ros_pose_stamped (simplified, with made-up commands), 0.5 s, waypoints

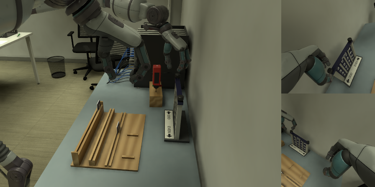R 715 -180 1201, -5 15 -99, 99 12 -3, 34, tips 21 31 153, 30 85 155, 6 85 154. L 887 286 1046, 1 1 -100, -86 51 0, 34, tips 21 -31 153, 29 -85 155, 5 -85 155. Base. Camera 808 -720 1433, -7 88 -47, 100 8 0
right_pose: {position: {x: 0.7154, y: -0.1796, z: 1.2014}, orientation: {x: -0.662, y: -0.746, z: -0.040, w: 0.066}}
right_gripper: {position: 0.0341}
right_thumb: {thumb_x: 0.0213, thumb_y: 0.0307, thumb_z: 0.1534}
right_index: {index_x: 0.0297, index_y: 0.0852, index_z: 0.1547}
right_middle: {middle_x: 0.0060, middle_y: 0.0853, middle_z: 0.1544}
left_pose: {position: {x: 0.8866, y: 0.2860, z: 1.0464}, orientation: {x: -0.493, y: 0.870, z: 0.001, w: 0.004}}
left_gripper: {position: 0.0336}
left_thumb: {thumb_x: 0.0213, thumb_y: -0.0311, thumb_z: 0.1531}
left_index: {index_x: 0.0294, index_y: -0.0849, index_z: 0.1545}
left_middle: {middle_x: 0.0054, middle_y: -0.0854, middle_z: 0.1546}
base: {forward: 0.0000, left: 0.0000, turn_left: 0.000}

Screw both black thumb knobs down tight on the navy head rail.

right_pose: {position: {x: 0.7260, y: -0.1700, z: 1.2160}, orientation: {x: -0.656, y: -0.755, z: 0.001, w: 0.000}}
right_gripper: {position: 0.0340}
right_thumb: {thumb_x: 0.0211, thumb_y: 0.0309, thumb_z: 0.1534}
right_index: {index_x: 0.0296, index_y: 0.0852, index_z: 0.1549}
right_middle: {middle_x: 0.0060, middle_y: 0.0855, middle_z: 0.1545}
left_pose: {position: {x: 0.8861, y: 0.2862, z: 1.0440}, orientation: {x: -0.493, y: 0.870, z: 0.002, w: 0.004}}
left_thumb: {thumb_x: 0.0213, thumb_y: -0.0312, thumb_z: 0.1531}
left_index: {index_x: 0.0294, index_y: -0.0844, index_z: 0.1547}
